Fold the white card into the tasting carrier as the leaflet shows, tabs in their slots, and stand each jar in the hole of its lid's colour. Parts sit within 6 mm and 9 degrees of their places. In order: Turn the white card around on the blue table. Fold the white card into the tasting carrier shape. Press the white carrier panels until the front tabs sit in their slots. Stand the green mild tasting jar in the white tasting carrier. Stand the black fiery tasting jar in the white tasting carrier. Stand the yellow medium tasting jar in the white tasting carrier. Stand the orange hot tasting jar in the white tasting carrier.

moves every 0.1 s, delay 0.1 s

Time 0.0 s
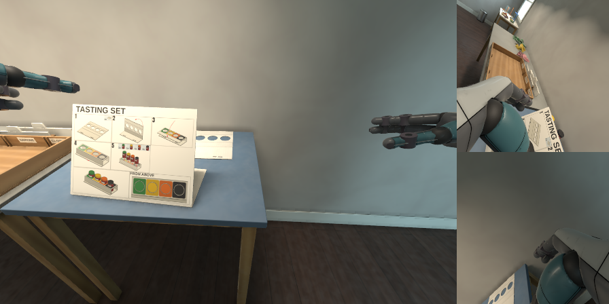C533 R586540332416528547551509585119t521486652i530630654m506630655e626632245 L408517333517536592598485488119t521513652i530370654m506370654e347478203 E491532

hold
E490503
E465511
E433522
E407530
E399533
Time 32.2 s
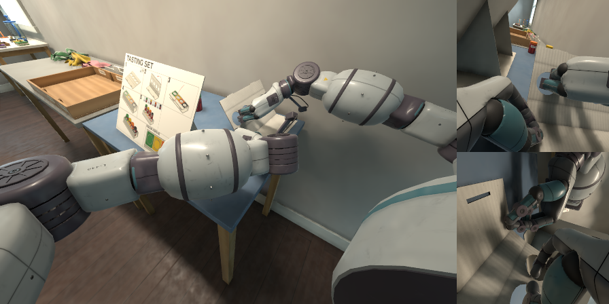C542 R513584397434556551439500421001t526542634i528570636m509556578e645560319 L522597372532568566590501456000t527449652i526434653m509446583e423559288 E460542

Rt502497511i498511515m499497525 Lm500499497
Rt494469520i498539520m498518560
Rt496448516i499555513m497557566 Lt495494498m500498499
Rt498455506i503537503m498567544
Rt499474498i505521497
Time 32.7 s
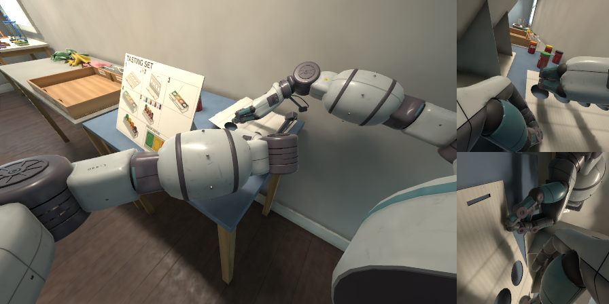C542 R513584397434556550439500420078t523504655i525617657m506590649e645560319 L522597372531568566590501456000t527449652i526434653m509444579e423559288 E460542

Rt499489498i504509498m500520501 Lt495495498i500505498
Rm500514500 Lt495496498i500504498
Li500504499
Lt496492497i501507498
Lt497485494i502514495
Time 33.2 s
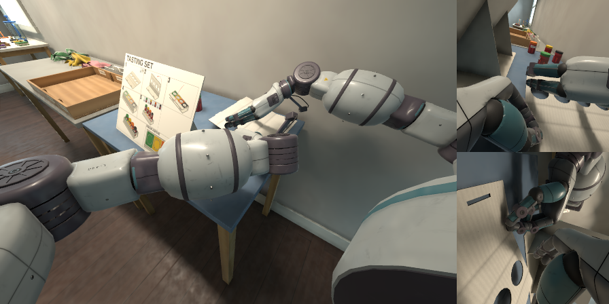C542 R513584397434556550439500420119t522487652i530630654m505629654e645560319 L522597372532568566590501456000t527449652i526434653m509444579e423559288 E460542

Rt500499500 Lt497483493i502516494
hold
L502514502t496484494i501514494
Rt500502501i500495501m500498500 Lt496485495i501513495
R497501502498500498500t500506501i500492501m500495500 Lt496487496i501511496
R493501503496500495500m500495500 Lt496488496i501510496
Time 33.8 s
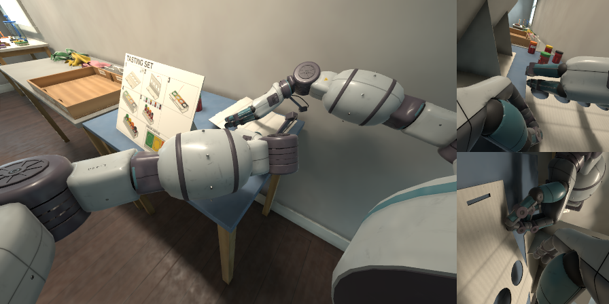C542 R512584397435557550439500420116t522489653i530624655m505627654e645559320 L522597372531568566590501456000t527449652i526434653m509444579e422559288 E460542

R488499504494500491500t499504501m500495500 Lt496491497i501508497
R484498505491500488500t499504501i500498500m500499500 Lt495493498i500506498
R480497505490500486500t500509502i500495501m500498501 Lt495494498i500505498
R479497505489499486500t500501500i500499500m500499500e466426532 Lt495495498
R478498505488499485500t500503500i500498500m500497500 Lt495496499i500504499
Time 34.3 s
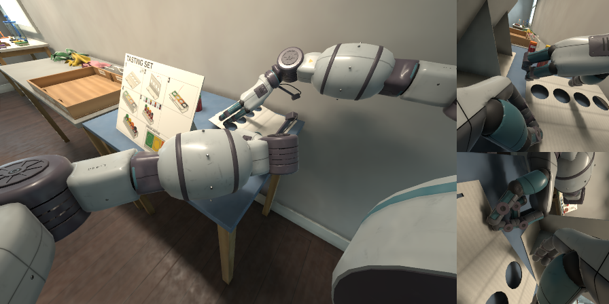C542 R504583398449576539440501420102t522497654i530618655m506623655e634528334 L522597372532568566590501456000t527448652i526433653m509444579e423559288 E460542

R478499505488499485500t500497499i500503500m500499500 Lt495495498i500505499
R478498506489500485500i500503500 Lt495493498i500507498
R478498506489500485500 Lt495494498
R478498505489499485500 Lt495495498i500505498
R478499505489499485500 Li500504499
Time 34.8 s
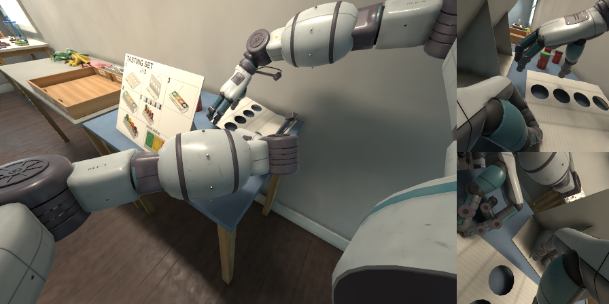C542 R494582398472594520441500419106t521495653i530621655m506622655e607501348 L522597372532568566590501456000t527448652i526434653m509444579e423559288 E460542

R478500506489500485500 Lt495497499i500503499
R477499506489500485500 Lt495496499i500504499
R477500506489500485500e442492515 Lt495495498
R477501506490500485500e444499514
R479505508491500487500e447502511
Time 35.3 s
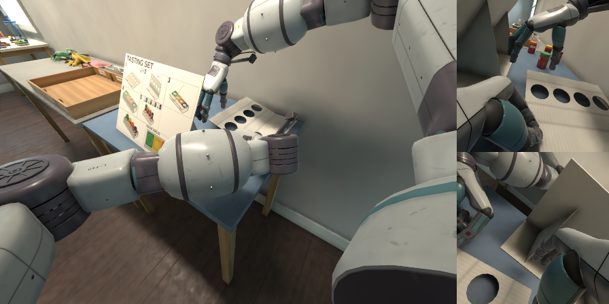C542 R483581400499600501442500419106t521495653i530621655m506622655e576493356 L522597372532568566590501456000t527449652i526434653m509444579e423559288 E460542

R479507509493500491500
R483514510496500495500 Lt495494498i500505498
R488518510 Lt495493498i500506498
R494522507500500499500
R498523504 Lt495492498i500507498
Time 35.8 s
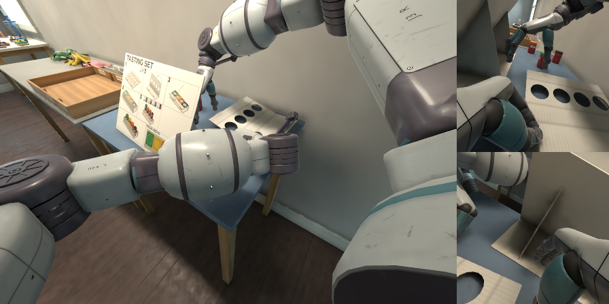C542 R476588403508599493442499419106t521495653i530621655m506622655e559497360 L522597372532568566590501456000t527449652i526434653m509444579e423559288 E460542

R499519503
R500513503 Lt495494498i500506498
R501507502 Lt495496498i500505499
Lt495498499i500503499
R500502502 Lt495499500i499501500
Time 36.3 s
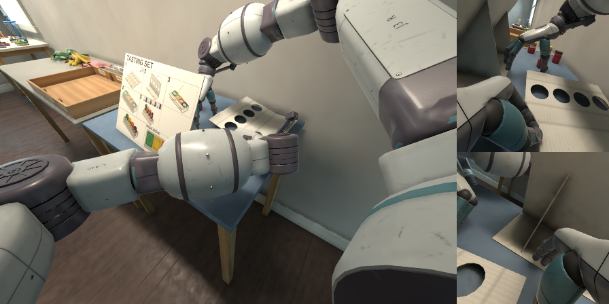C542 R476593403508599494442500419106t521495653i530621655m506622655e558499361 L522597372532568566590501456000t527449652i526434653m509444579e423559288 E460542

Lt495499500
Lt495499499m500501501
Lt495499499
R500503503 Lt495500499i499499500m500501502
R500504504 Lt495498500i500501500m500500502
Lt495495499i500503499m500500501
Lt496492498i501507498m500500499
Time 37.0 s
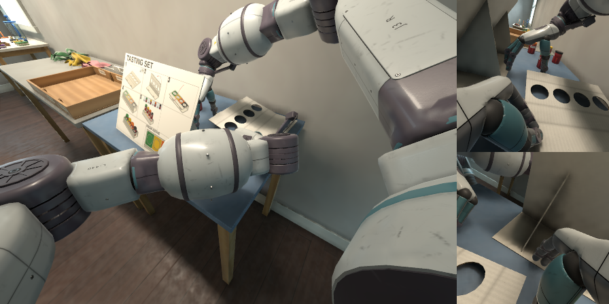C542 R475593403508600494442500419106t521495653i530621655m506622655e557499361 L522597372532568566590501456000t527449652i526434653m509445580e423559288 E460542

hold
Lt495494498i500505498m500499498
Lt495497499i500502499
R502502502 Lt494499499i499501500
R504501500
R506495499500503500500 Lt495497499i500503499
R507487499500507500500 Lt495495499i500503499
R507478499501512500500 Lt495495498i500504499
